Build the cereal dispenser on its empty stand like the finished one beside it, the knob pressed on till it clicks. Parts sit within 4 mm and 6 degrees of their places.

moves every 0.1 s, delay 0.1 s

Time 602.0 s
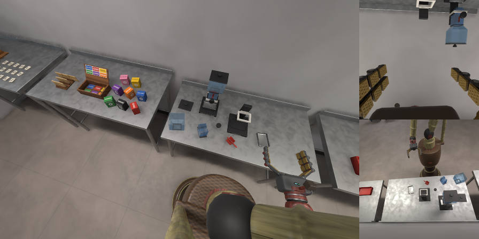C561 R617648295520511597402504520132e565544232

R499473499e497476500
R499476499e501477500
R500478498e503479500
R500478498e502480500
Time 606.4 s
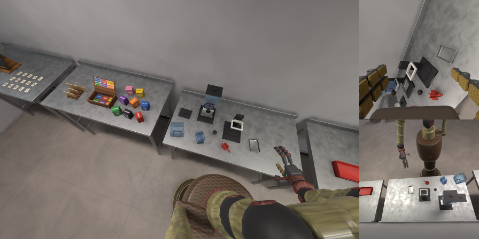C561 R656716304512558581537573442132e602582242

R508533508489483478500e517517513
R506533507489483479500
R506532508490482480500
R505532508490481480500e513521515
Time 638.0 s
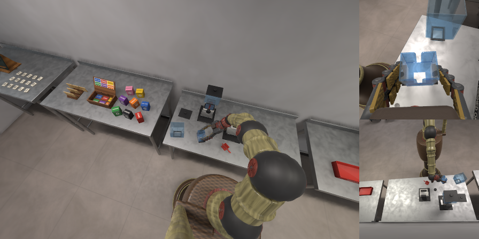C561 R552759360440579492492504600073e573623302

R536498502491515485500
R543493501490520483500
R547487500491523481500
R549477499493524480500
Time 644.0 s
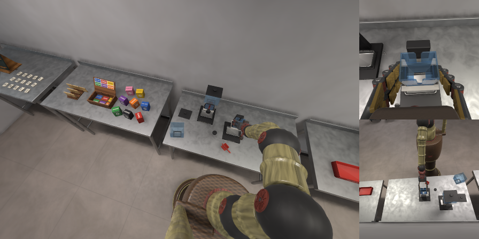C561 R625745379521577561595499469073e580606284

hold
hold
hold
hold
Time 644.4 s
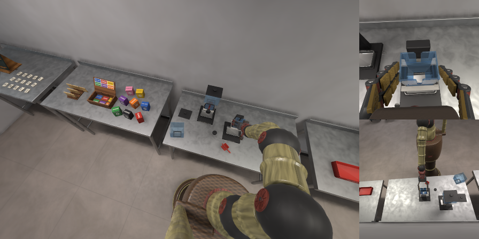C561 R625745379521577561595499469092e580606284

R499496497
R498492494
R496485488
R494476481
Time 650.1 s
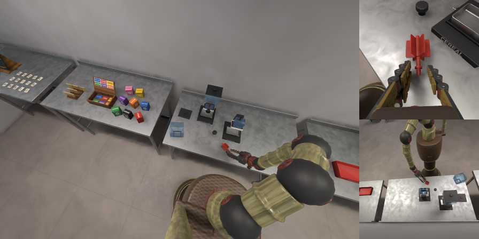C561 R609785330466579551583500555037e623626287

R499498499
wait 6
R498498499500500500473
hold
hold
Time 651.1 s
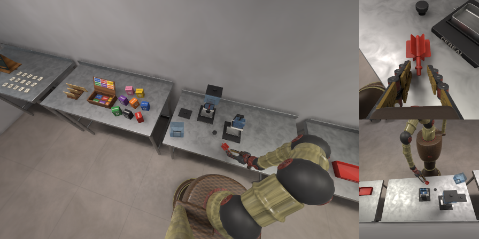C561 R609785330466579551584500555037e623626288

R499499500
hold
hold
hold
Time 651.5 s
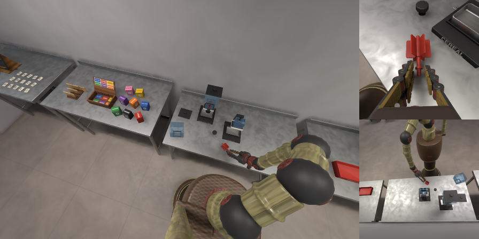C561 R609785330466579551584500555017e623626288

hold
hold
hold
R499495499
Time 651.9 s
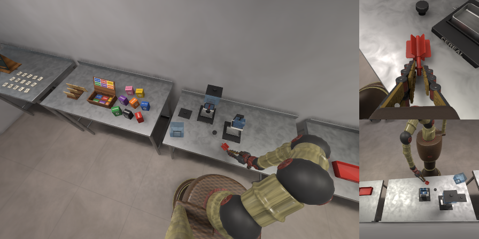C561 R609785330466579551584500555015e623626288

R499489499
R499479500500501500500
R499468501500502500500
R500455503500507500500
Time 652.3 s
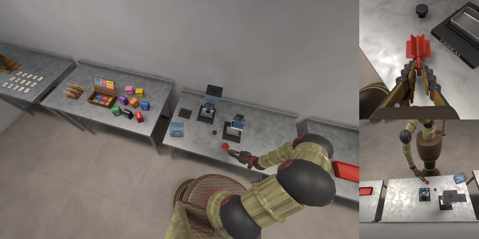C561 R609779330467579551584500554015e622618287

R500446507501514500500
R501440511501519500500
R502438516500523500500
R505438521500525501500
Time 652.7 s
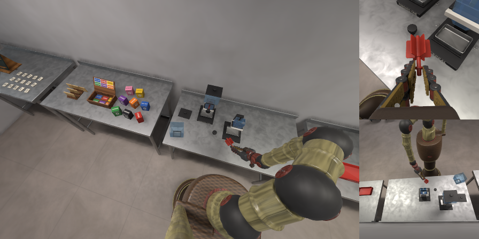C561 R610756334480579557594499533015e610594284

R506440525501526501500
R508444530501526500500
R510449535500525500500
R510458537500522500500
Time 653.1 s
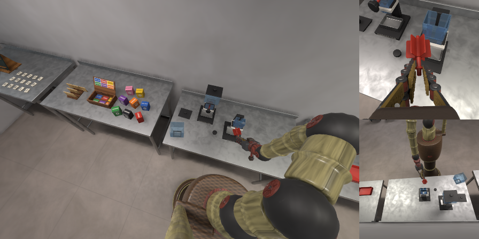C561 R614731346503579561600500495015e592573283

R510471537501517500500
R510488534501512500500
R510504530501508500500
R507512521
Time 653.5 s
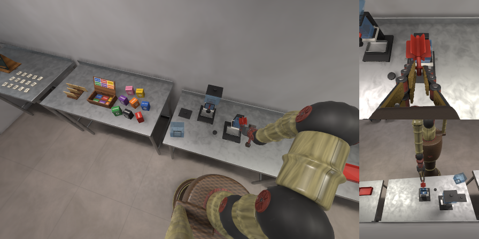C561 R619722361517579559596500472015e585572287

R504513511500501499500
R502508504
hold
R499498498501500500500
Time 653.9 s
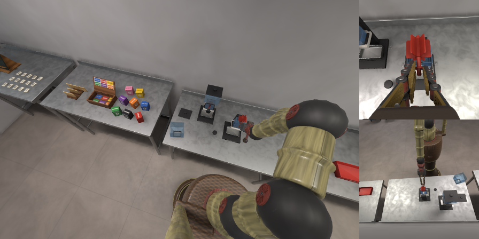C561 R620727366519579558595500470015e585576290

hold
R500499499
R501501500
R502503502
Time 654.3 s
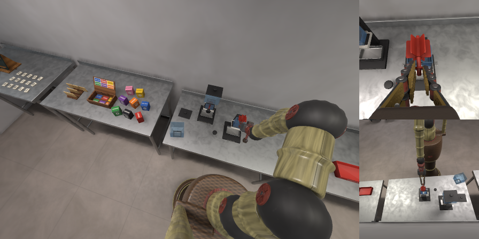C561 R620727366519579559595500469015e585576291

R502504502501500500500
R501505501
R500507499
R499510498
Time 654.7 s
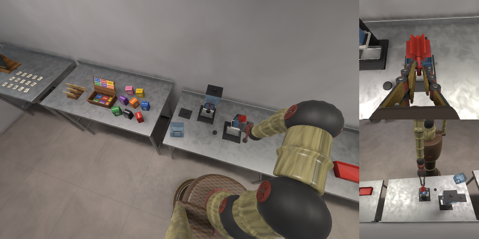C561 R621730367519578559595500470015e587579292

R499512498
R500514499
R500515500
R499518499
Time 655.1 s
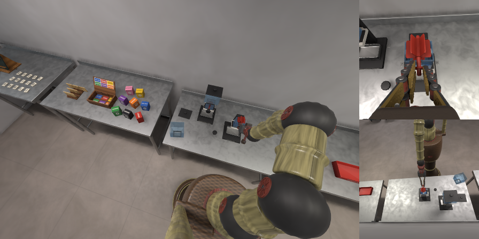C561 R621736367519578559595500470015e588585295

R500518499
R500518498
R500515499
R499512499
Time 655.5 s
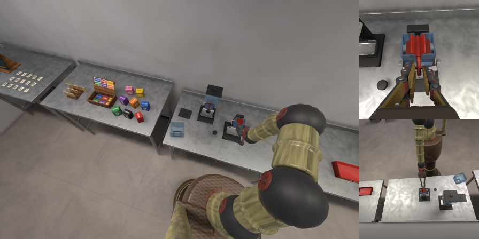C561 R621745367519578559595500470015e590592298

R499509499
R499506499
R499504499
hold
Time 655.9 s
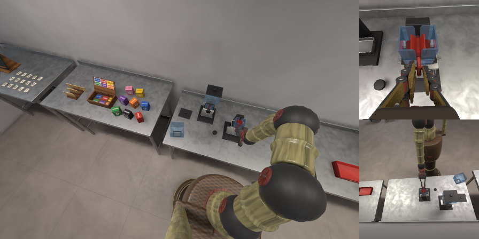C561 R621749367519578559595500469015e591595299

hold
R500500499499500500540
R500500499499501500540
R500500499500501501540
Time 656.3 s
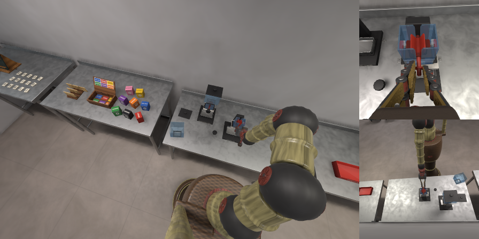C561 R621749367519578559595500469015e591595299

R500500499500500501540
R500498499500500500540
R499498498500500500537
R499498498
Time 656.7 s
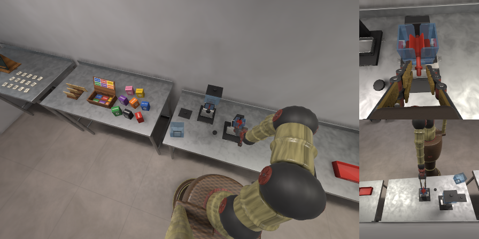C561 R621750367519578559595501469040e591595299

R500497498
R499493496
R496488492500499499500
R491483487500498499500
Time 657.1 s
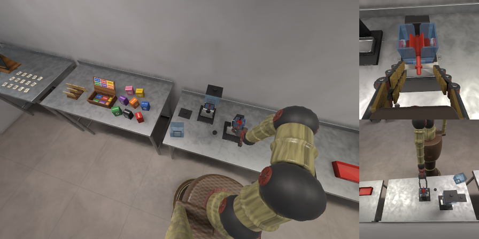C561 R621748366519578559595500469064e590593297

R483482483499497500500
R473488485498493501500
R462499490497487501500
R453515497497482501500
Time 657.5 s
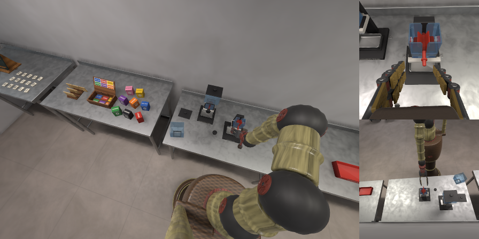C561 R609743360512580559598500480064e587587296

R450528504496479501500
R454538509495478500500
R463541513496478500500
R474540513497483501500
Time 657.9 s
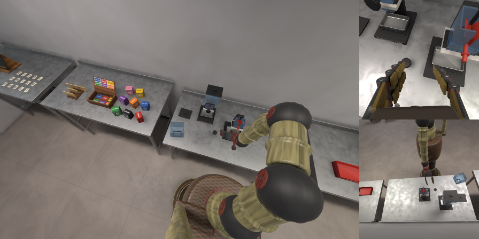C561 R592756363497583555600499507064e585598306

R484534512498489500500
R492524508499494500500
R496515505
R499506502
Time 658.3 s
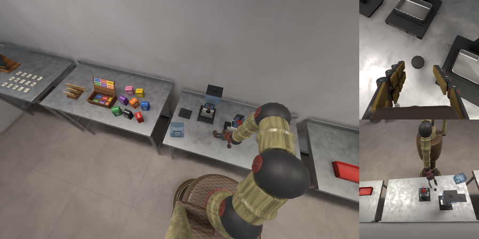C561 R586770367489585551598500522064e584609311

hold
hold
hold
hold
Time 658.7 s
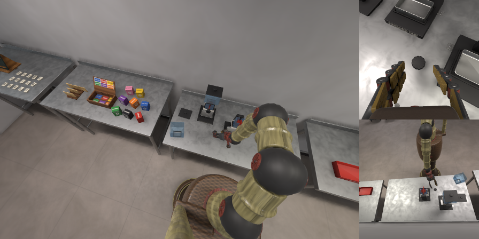C561 R585771368489585551598500522064e585609312

hold
R501499499
hold
R501498499
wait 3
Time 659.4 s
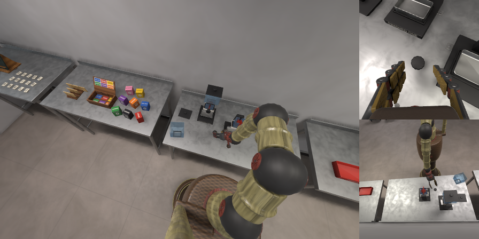C561 R586771368489585551598500522064e585609312

R499502501
R498506504500499500500
R496512509
R495517513
R495520515
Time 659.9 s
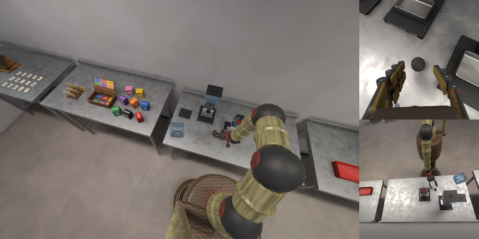C561 R585775371488585551597500522064e584615315

R495520513
R497515509
R499508505
R500502502
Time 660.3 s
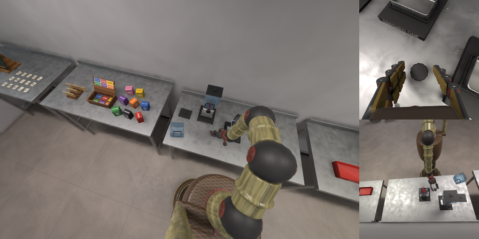C561 R583784376488585551597500522064e582622318

hold
hold
R500498499500500500468
hold
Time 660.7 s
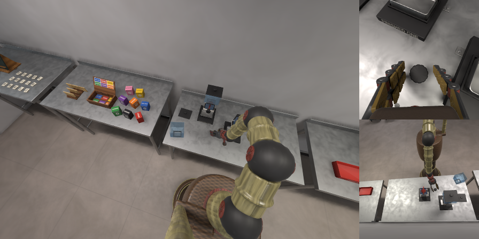C561 R583784377488585551597500522064e582623318

hold
hold
hold
hold
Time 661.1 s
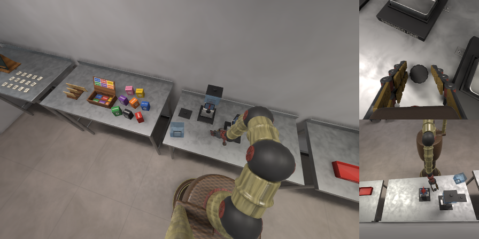C561 R583784377488585551597500522047e582623318

hold
hold
hold
hold
